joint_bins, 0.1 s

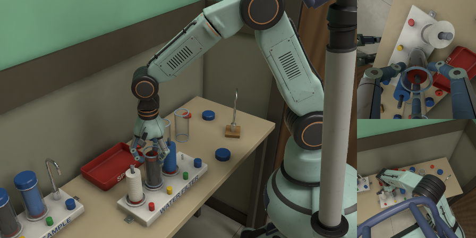R joints -18 13 109 -4 50 42, 408 134 969, -1 0 -100, 93 -36 -1, 52, tips 0 -33 146, 29 17 146, -30 17 146. Torso joints 243. Base. Camera 66 868 1619, 27 -80 -54, -95 -31 -2

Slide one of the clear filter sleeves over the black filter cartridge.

128 128 128 128 127 128 66 128 128 128 128 128 128 128 128 128 128 128 128 128
